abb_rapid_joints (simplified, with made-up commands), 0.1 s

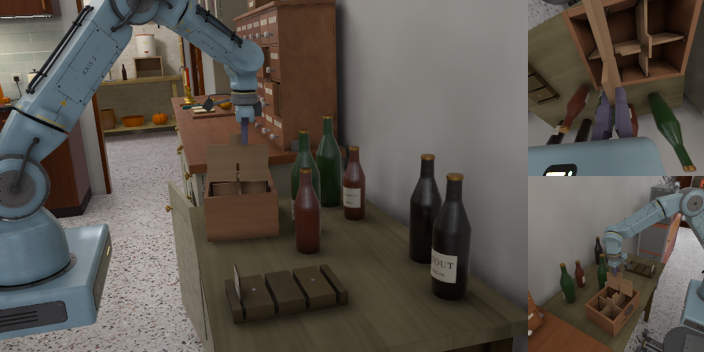R joints -20 34 12 88 -25 72 21, 534 263 240, -6 1 -100, 14 99 0, 4. Torso joints 504. Base. Camera 347 -888 467, 19 94 -27, 98 -21 -6
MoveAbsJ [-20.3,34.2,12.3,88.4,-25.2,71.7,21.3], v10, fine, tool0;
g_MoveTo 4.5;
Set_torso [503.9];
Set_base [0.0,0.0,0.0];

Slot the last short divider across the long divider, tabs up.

MoveAbsJ [-20.3,34.7,12.2,89.0,-24.9,70.5,21.8], v50, fine, tool0;
g_MoveTo 0.0;
